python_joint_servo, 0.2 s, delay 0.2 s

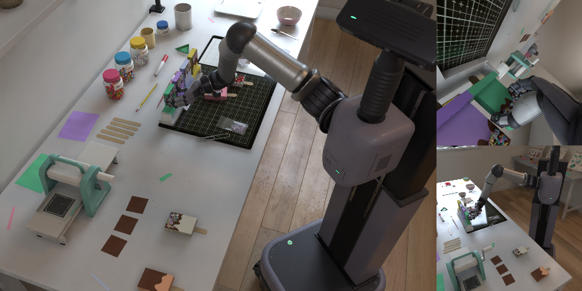R joints 133 44 -54 102 -59 83 -59, 380 -566 112, 70 -68 -23, 69 72 -6, 51, tips 15 8 104, 17 71 105, 3 71 105, -11 70 102. Torso joints 689. Base. Camera 712 510 1122, -28 -59 -75, -90 43 -1
arm.servo_j([2.318, 0.774, -0.947, 1.781, -1.028, 1.455, -1.024])
arm.gripper.move(0.051)
arm.move_thumb(0.015, 0.008, 0.104)
arm.move_index(0.017, 0.071, 0.105)
arm.move_middle(0.003, 0.071, 0.105)
arm.move_ring(-0.011, 0.070, 0.102)
torso.move(0.689)
base.move(0.000, 0.000, 0.000)

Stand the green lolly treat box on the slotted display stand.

arm.servo_j([2.318, 0.774, -0.947, 1.782, -1.029, 1.454, -1.024])
arm.gripper.move(0.071)
arm.move_thumb(0.012, 0.001, 0.104)
arm.move_index(0.017, 0.083, 0.105)
arm.move_middle(0.003, 0.084, 0.105)
arm.move_ring(-0.011, 0.081, 0.102)
